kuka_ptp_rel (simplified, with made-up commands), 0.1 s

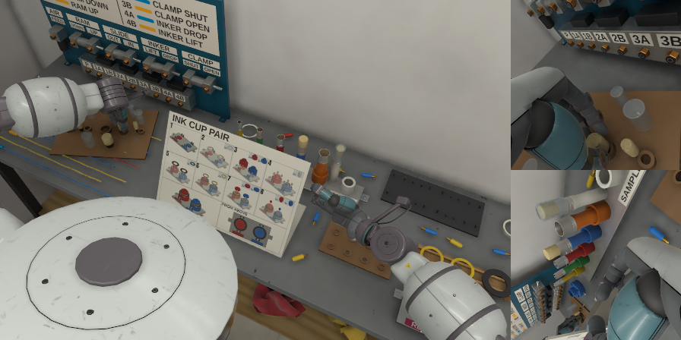R joints 90 58 -87 118 -56 16 -84, 631 4 190, -2 97 26, 45 24 -86, 11, tips 24 36 133, 26 80 136, 9 55 93. L joints 121 86 -115 104 47 -74 99, 602 684 51, 0 0 -100, -37 -93 0, 16, tips 22 -40 153, 34 -75 154, 9 -76 154. Torso joints 465. Base. Camera 40 -209 1059, 51 33 -80, 55 -84 1

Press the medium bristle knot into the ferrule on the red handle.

L: PTP_REL {A1 0.18, A2 0.15, A3 0.27, A4 0.15, A5 0.15, A6 -0.33, A7 -0.31}
L: GRIP(0.5)
L: SET_middle({middle_x 0.1, middle_y 1.1, middle_z -0.4})
